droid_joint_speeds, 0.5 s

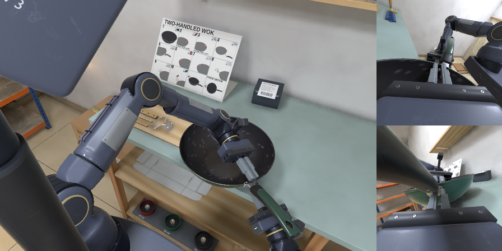R joints 74 81 43 115 61 47 7, 441 -138 66, 59 76 28, 81 -57 -15, 7. L joints -4 72 12 67 41 79 71, 460 -119 91, -54 -81 -22, -83 48 28, 8. Torso joints 525. Base. Camera -65 -205 746, 64 38 -67, 52 -86 0

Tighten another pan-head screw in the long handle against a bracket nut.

[0.00, 0.00, 0.00, 0.00, 0.00, 0.00, 0.00, 0.96, 0.05, 0.08, 0.18, -0.13, -0.25, 0.10, -0.94, 0.95, 0.000, 0.000, 0.000, 0.000]
